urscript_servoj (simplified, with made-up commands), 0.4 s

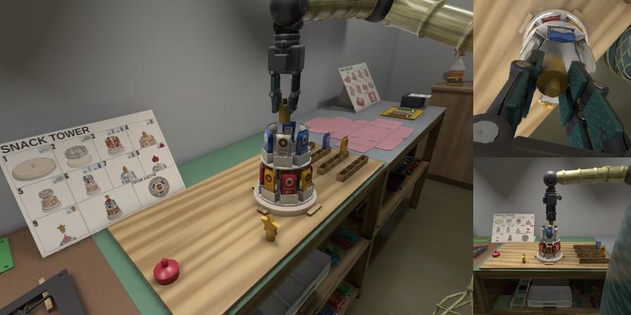R joints 121 46 68 105 -70 -86 -17, 716 -208 1081, 1 -1 -100, -95 32 -1, 29. Torso joints 601. Base. Camera 734 480 1246, 16 -89 -42, -99 -15 -5
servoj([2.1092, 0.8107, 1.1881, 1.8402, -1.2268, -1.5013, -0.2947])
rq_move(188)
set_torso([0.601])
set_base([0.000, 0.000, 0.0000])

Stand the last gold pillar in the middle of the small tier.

servoj([2.0931, 0.7943, 1.1863, 1.8612, -1.2297, -1.4722, -0.2607])
rq_move(218)
set_base([0.000, 0.000, 0.0001])
